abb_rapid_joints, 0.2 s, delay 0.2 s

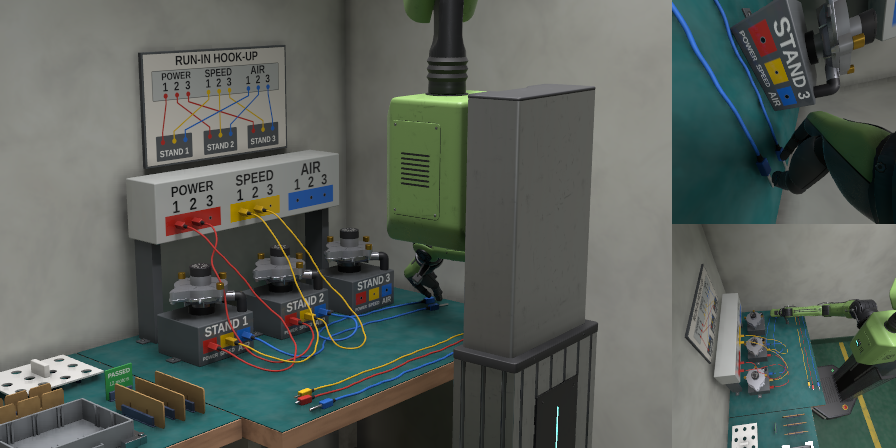R joints 4 41 78 -51 6, 476 -575 34, -11 -60 -79, 98 -18 0, 9, tips 15 30 124, 15 64 125, 6 43 74, -10 40 66. Torso joints 714. Base. Camera -930 1426 733, 63 -74 -21, -76 -65 -1
MoveAbsJ [4.1,41.2,78.2,-51.1,6.4], vmax, fine, tool0;
g_MoveTo 9.3;
Set_thumb [15.4,29.5,124.0];
Set_index [15.3,64.4,125.3];
Set_middle [6.3,43.3,74.4];
Set_ring [-9.9,40.3,66.1];
Set_torso [713.5];
Set_base [0.0,0.0,0.0];

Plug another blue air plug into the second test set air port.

MoveAbsJ [11.5,39.8,71.8,-50.7,1.4], vmax, fine, tool0;
g_MoveTo 8.9;
Set_thumb [15.5,29.4,124.0];
Set_index [15.2,64.4,125.3];
Set_middle [6.2,43.4,73.7];
Set_ring [-9.9,39.8,65.6];
